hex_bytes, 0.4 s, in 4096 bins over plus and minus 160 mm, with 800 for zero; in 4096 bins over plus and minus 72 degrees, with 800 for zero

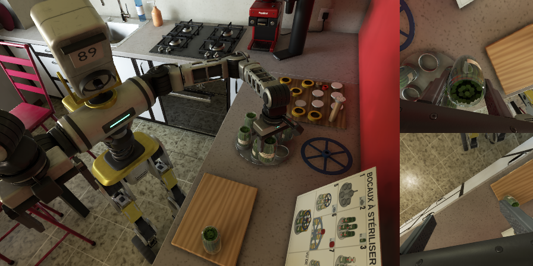R -317 427 229, 0 100 0, 69 0 72, 110. L 170 641 528, 0 100 0, -90 0 -44, 57. Base. Camera 1725, -7 73 68, 99 10 0

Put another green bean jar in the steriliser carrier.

80080080080080080000064B3D479B7F67FB7D499C800800800
